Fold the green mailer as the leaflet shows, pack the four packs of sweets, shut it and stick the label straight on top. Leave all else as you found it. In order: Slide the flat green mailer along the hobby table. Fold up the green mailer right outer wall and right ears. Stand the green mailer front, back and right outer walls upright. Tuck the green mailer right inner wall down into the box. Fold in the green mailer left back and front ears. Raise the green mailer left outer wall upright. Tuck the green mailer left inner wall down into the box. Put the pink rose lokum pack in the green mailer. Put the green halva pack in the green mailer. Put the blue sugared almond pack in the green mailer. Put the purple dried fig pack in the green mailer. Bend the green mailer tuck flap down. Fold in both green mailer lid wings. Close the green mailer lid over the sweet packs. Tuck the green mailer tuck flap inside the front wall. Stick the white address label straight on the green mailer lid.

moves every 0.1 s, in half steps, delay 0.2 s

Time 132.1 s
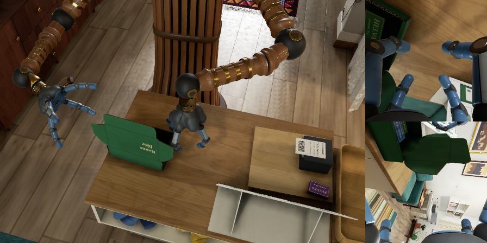C552 R407772468581524446475431432195t500363659i638500662m500637662r362500661e367761609 L518784452502600498553500585087t500553678i553500679m500447679r447500679e606710507

L628500459499466497500e556496527
L627498461499464497500e552500530
L628498459499464497500e545498527
L628498459497464497500e541494525
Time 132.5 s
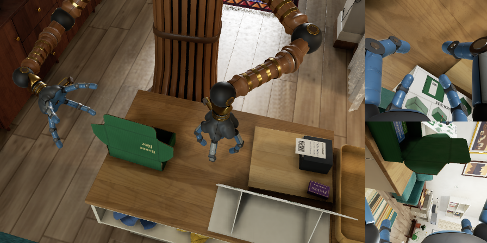C552 R407772468581524446475431432195t500363659i638500662m500637662r362500661e367761609 L546783442503600499528500596087t500553678i553500679m500447679r447500679e621710515

L628498459496464498500e536498523
L627498461498464499500e529498519
L625498460499464497500e521494516
L626498458497466497500e514492508
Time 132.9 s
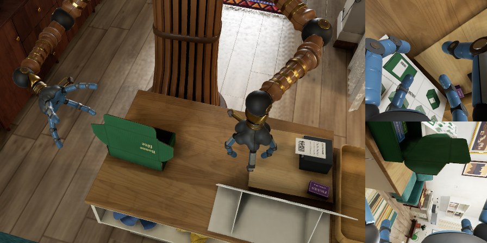C552 R407772468581524446476431432195t500363659i638500662m500637662r362500661e367761609 L574784433504600499501501600087t500553678i553500679m500447679r447500679e630709521

L625498460497466497500e510494507
L627498461496464498500e504492500
L625498460496464498500e496490494
L621500460497466497500e484490486
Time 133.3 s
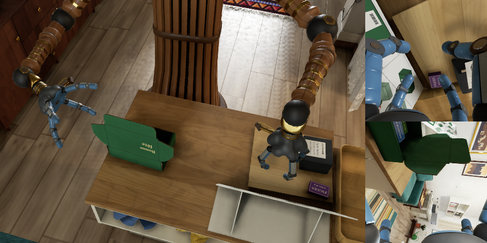C552 R407772468581525446476431432195t500363659i638500662m500637662r362500661e367761609 L603784424506600500474502596087t500553678i553500679m500447679r447500679e634707523

L613508463497468497500e473496477
L594522467497474497500e465500476
L572538477497480497500e461508474
L546552486497486497500
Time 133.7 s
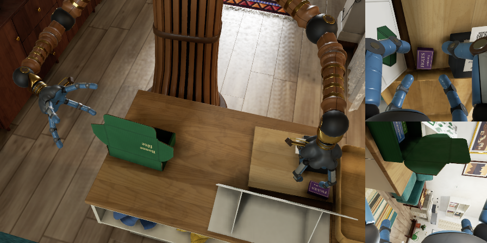C552 R407772468581525446476431432195t500363659i638500662m500637662r362500661e367761609 L628786416506600501451502587087t500553678i553500679m500447679r447500679e630706520

L528556491497492497500
L511536496497496497500
L500512500
hold
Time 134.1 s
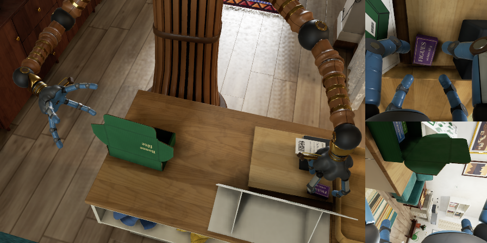C552 R407772468581525446476431432195t500363659i638500662m500637662r362500661e367761609 L636797413507600501444503583087t500553678i553500679m500447679r447500679e623710516

hold
hold
hold
L495498502
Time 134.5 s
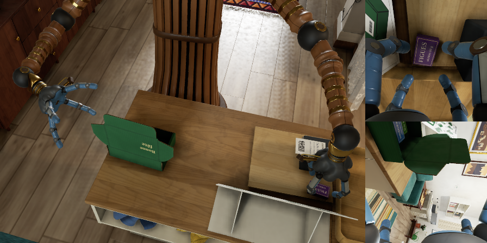C552 R407772468581525447476431432195t500363659i638500662m500637662r362500661e367761609 L635797413508600500445504583087t500553678i553500679m500447679r447500679e624710517

L494496504
L494496504
hold
hold
hold
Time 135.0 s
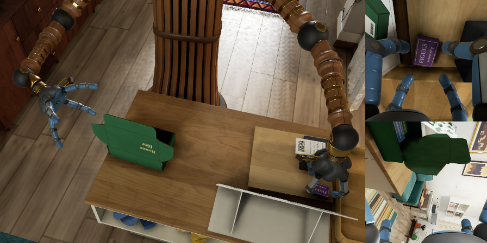C552 R407772468581525447476431432195t500363659i638500662m500637662r362500661e367761609 L635797413508600500445504583087t500553678i553500679m500447679r447500679e624710517

L499512502499504502500t500504500i504500500m500496500r496500500
L497524501501508503500t500506500i506500500m500494500r494500500
L497528501502508501500i505500500r495500500
L497524501500506500500
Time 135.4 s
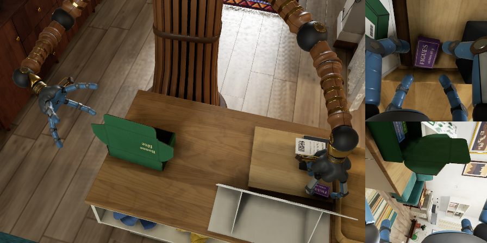C552 R407772468581525446476431432195t500363659i638500662m500637662r362500661e367761609 L634800413507600500447503585093t500556679i556500679m500444679r444500679e622711516

L499522502
L501520503
L500518504500500500500
L498516505
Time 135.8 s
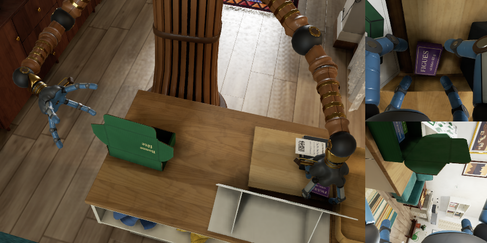C552 R407772468581525447476431432195t500363659i638500662m500637662r362500661e367761609 L635806412506600500449503586098t500559679i559500679m500441679r441500679e618714514

L498510504
hold
hold
hold
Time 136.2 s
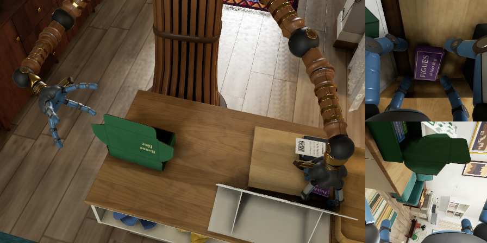C552 R407772468581525447476431432195t500363659i638500662m500637662r362500661e367761609 L634809412506600501450503586098t500559679i559500679m500441679r441500679e616715513

hold
hold
L499494506
hold
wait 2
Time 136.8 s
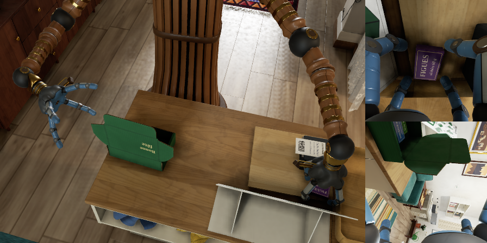C552 R407772468581525447476431432195t500363659i638500662m500637662r362500661e367761609 L635808412506600501449503586098t500559679i559500679m500441679r441500679e617715514

Lt500495500i494500500m500506500r505500500
Lt500490500i488500500m500512500r511500500
Lt500489500i500500499m500513499r512500500
Lt500501500i501501499m500512499r512500500
Lt500500499i494501498m500502499r501500499
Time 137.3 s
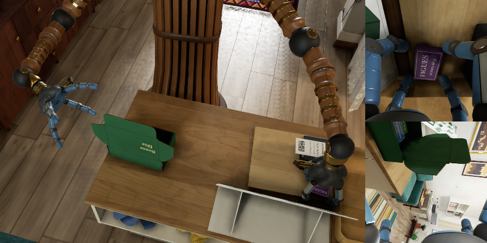C552 R407772468581525446476431432195t500363659i638500662m500637662r362500661e367761609 L634808412506600500449503586080t500550679i556499680m500451679r450500679e617715514

Lt500496499i487501498m499506498r504500498
Lt500490498i481501496m499511496r509499496
Lt500492498m499511496
Lt500491498i489500498m499514496r513499497
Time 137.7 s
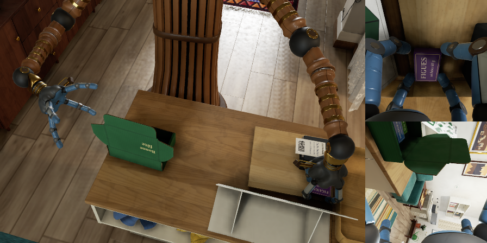C552 R408772468581525447476431432195t500363659i638500662m500637662r362500661e367761609 L635808412506600501449503586074t500548678i546500677m501455678r454501678e617715514

Lm497511497r512498497
L500484504i492503498m496510497r511496497
L500462504i491503497m495510497
L500436504i491504497e517468501
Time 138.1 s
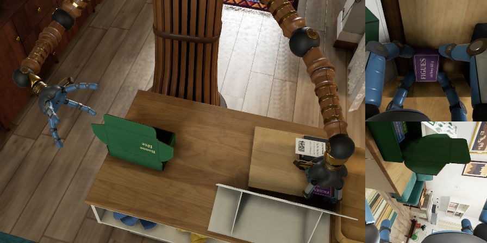C552 R407772468581525447476431432195t500363659i638500662m500637662r362500661e367761609 L635807412506600501450503586069t500546678i543498677m503458677r456503678e618715514

L498414505m494510497
L483408510500506500500
L451418522502516501500
L419442534502528501500i491505497r511495496e532484517
